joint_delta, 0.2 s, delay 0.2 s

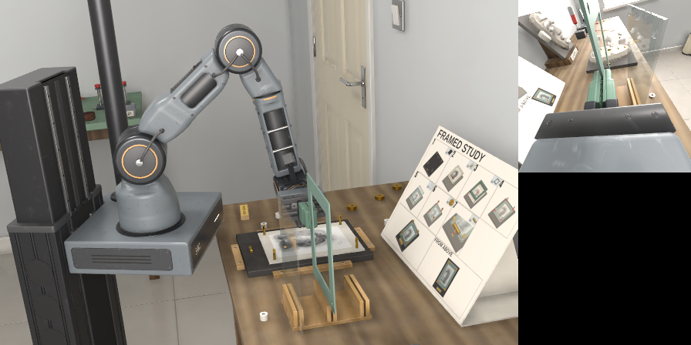R joints -17 41 129 -93 89 -9, 439 -82 168, 34 -94 -1, -94 -34 -1, 2. Torso joints 539. Base. Camera 610 -1325 711, -20 92 -33, 98 19 -8

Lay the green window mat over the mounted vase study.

R372428515623535394498 B500500500
